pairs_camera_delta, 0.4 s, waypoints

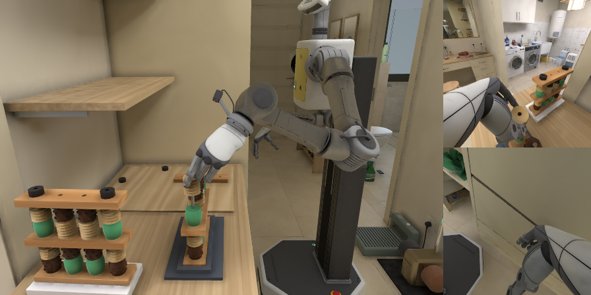R 255 27 1696, 39 88 29, -92 37 12, 104, tips 9 -10 133, 25 112 135, 7 113 135, -11 113 131. L -67 70 686, -50 74 45, 32 -33 89, 19, tips 15 -26 134, 17 -74 135, 7 -48 68, -11 -47 60. Base. Camera 1400, -1 -95 -31

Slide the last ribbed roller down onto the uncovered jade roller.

R: position x=+0 y=+0 z=+0 index index_x=+0 index_y=+0 index_z=+0 middle middle_x=+0 middle_y=+0 middle_z=+0 ring ring_x=+0 ring_y=+0 ring_z=+0 | L: position x=+1 y=+35 z=+11 rotation rx=+0.0 ry=+0.0 rz=+0.1 grip=-15 thumb thumb_x=-3 thumb_y=-26 thumb_z=-8 index index_x=+4 index_y=+25 index_z=-8 middle middle_x=+0 middle_y=+0 middle_z=+0 ring ring_x=+0 ring_y=+0 ring_z=+0 | base forward=+0 left=+0 turn_left=+0.0
